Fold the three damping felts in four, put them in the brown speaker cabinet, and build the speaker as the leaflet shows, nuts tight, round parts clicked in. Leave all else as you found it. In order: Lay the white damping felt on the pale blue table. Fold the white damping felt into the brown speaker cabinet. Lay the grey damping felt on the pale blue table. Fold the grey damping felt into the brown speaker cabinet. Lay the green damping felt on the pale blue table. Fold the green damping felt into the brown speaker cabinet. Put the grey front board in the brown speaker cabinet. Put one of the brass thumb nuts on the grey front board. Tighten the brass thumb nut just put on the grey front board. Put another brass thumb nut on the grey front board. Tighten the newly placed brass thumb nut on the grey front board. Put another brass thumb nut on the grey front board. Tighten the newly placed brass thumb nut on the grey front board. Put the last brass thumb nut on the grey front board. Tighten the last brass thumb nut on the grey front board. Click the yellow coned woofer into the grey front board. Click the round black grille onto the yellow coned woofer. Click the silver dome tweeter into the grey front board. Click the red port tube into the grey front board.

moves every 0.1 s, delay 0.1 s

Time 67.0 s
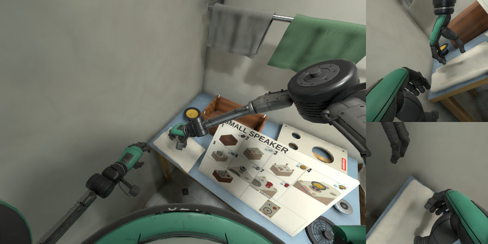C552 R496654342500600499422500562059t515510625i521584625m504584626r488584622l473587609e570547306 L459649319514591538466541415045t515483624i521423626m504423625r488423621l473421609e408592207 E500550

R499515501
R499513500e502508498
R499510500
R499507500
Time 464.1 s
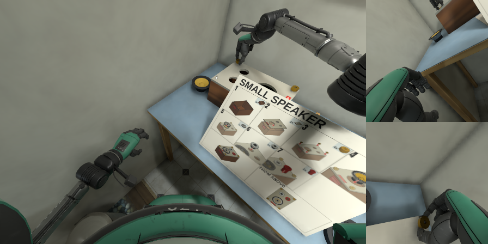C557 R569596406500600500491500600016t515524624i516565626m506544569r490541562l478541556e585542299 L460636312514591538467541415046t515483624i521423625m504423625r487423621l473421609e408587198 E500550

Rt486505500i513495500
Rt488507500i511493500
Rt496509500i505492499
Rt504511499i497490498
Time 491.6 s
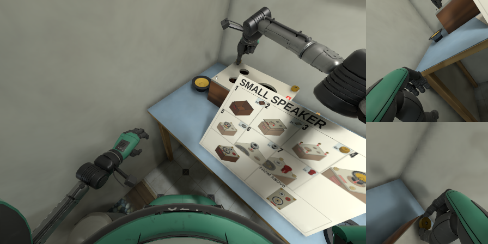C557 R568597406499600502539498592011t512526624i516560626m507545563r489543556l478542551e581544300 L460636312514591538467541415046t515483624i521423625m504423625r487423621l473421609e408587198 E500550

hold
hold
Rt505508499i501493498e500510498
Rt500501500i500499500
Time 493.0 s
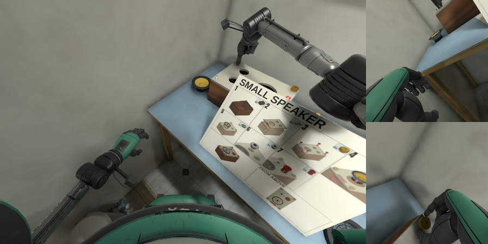C557 R569597406499600502540499592021t512520623i515567626m507545563r489543556l478542551e581547300 L460636312514591538467541415046t515483624i521423625m504423625r487423621l473421609e408587198 E500550

hold
R500499498499495500500t501494501i499506500m500499504r500499504l501498502
R501498497498491499500t503494501i500506500m500499506l500499503
R501498498499493499500t503497501m500500506r500498507l501498505
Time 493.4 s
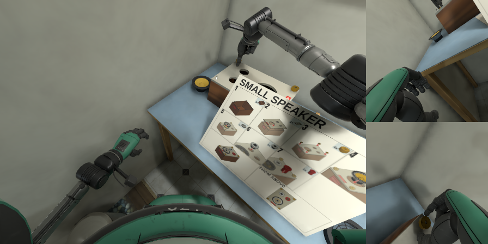C557 R569597406500600501536500593026t513516624i515570626m507544565r490542558l478541552e581547300 L460636312514591538467541415046t515483624i521423625m504423625r487423621l473421609e408587198 E500550

Rt502504500m499500506l500499503
Rt501506500m499499505r500501503
Rt500506500r500500502l500500502
Rm500500502r500500502
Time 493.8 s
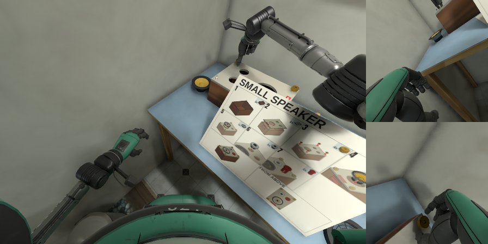C557 R569596406500600500532500595024t515519624i516573626m506543573r490541563l478540556e582547299 L460636312514591538467541415046t515483624i521423625m504423625r487423621l473421609e408587198 E500550

Rr500499502e504495499
Rl501500502e505489500
Re505486500
Re504486500
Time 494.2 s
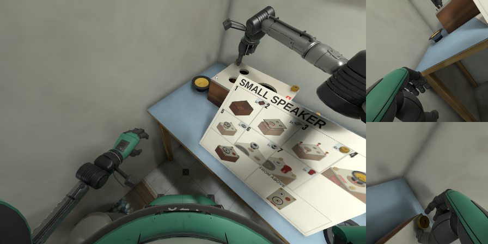C557 R569596406500600500532500595022t515521624i516573626m506543574r490540566l478540559e582545300 L460636312514591538467541415046t515483624i521423625m504423625r487423621l473421609e408587198 E500550

R499500498l501499501e504486500
Re503486500
Re502486500
hold
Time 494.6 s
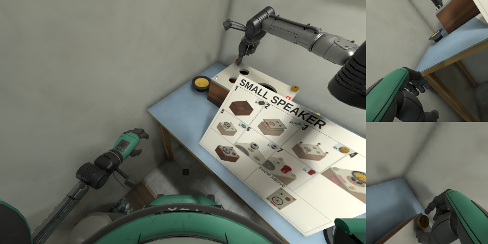C557 R569596406500600500532500595022t515521624i516573626m506543574r490540566l479539560e583539300 L460636312514591538467541415046t515483624i521423625m504423625r487423621l473421609e408587198 E500550

hold
hold
R499500499
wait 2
R499500499500498500500
R499500499500496500500
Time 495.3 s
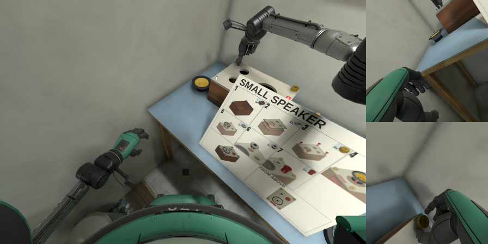C557 R569596406500600500532500595022t515521624i516573626m506543574r490540566l479539560e583536300 L460636312514591538467541415046t515483624i521423625m504423625r487423621l473421609e408587198 E500550

R499500499500492500500
R499500498500490500500e508499497
R499500498500488500500
R499500499500487500500
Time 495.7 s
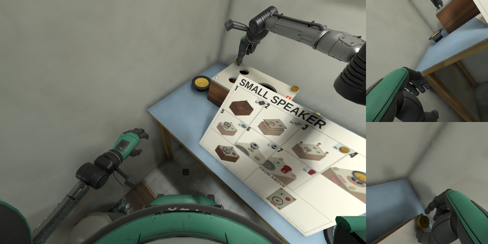C557 R569596406500600500523500597022t515521624i516573626m506543574r490540566l479539560e584536300 L460636312514591538467541415046t515483624i521423625m504423625r487423621l473421609e408587198 E500550

R499501499500487500500
R499500498500487500500
R499500498500488500500
R499500498500489500500
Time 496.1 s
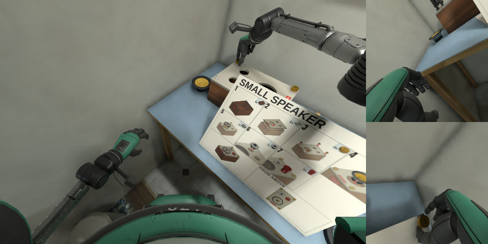C557 R569596406500600500507500600022t515521624i516573626m506543574r490540566l479539560e586537299 L460636312514591538467541415046t515483624i521423625m504423625r487423621l473421609e408587198 E500550

R499500499500491500500
R499500499500494500500
R499501498500497500500
R498501498
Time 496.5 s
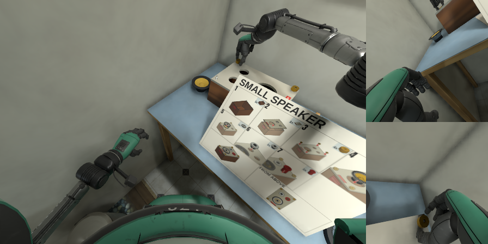C557 R569596406500600500491500600022t515521624i516573626m506543574r490540566l479539560e586539299 L460636312514591538467541415046t515483624i521423625m504423625r487423621l473421609e408587198 E500550

hold
hold
Rt500503500i499496500
Rt500505500i500494500
Rt500505500i500494500
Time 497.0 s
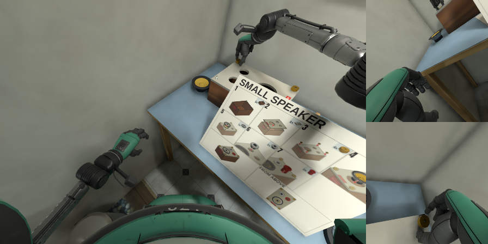C557 R569596406500600500491500600021t515522624i515572626m506543574r490540566l479539560e586539299 L460636312514591538467541415046t515483624i521423625m504423625r487423621l473421609e408587198 E500550

Rt500505500i500493500
Rt500504500i500493500
Rt500504500i500493500
Rt500507498i501490497
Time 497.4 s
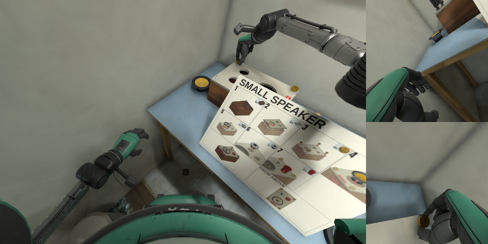C557 R569596406500600500491500600012t515527625i515565626m506543574r490540566l479539560e586539299 L460636312514591538467541415046t515483624i521423625m504423625r487423621l473421609e408587198 E500550

Rt502523492i504476490m500500498r500500498l500500498
Rt504537484i507464481m500500497r500500497
Rt505540481i508461478m500500497l501500497
Rt505533486i507468484m500500497r500500497l501501497
Rt503525491i504475489m500500497r500500497
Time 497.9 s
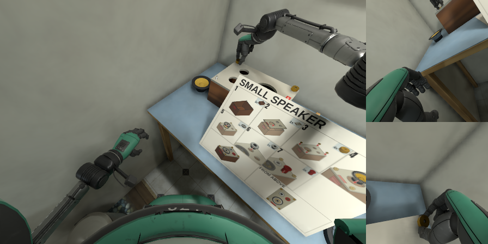C557 R569596406500600500491500600009t514529624i515562626m506544572r490540564l479539558e586539299 L460636312514591538467541415046t515483624i521423625m504423625r487423621l473421609e408587198 E500550

Rt503518494i503481493m500500497l500500498
Rt503522492i502477490m500500497r500501497l500500498
Rt504526490i500474488m500500497l500500498
Rt506531488i504470486m500500497r500501497l500501498
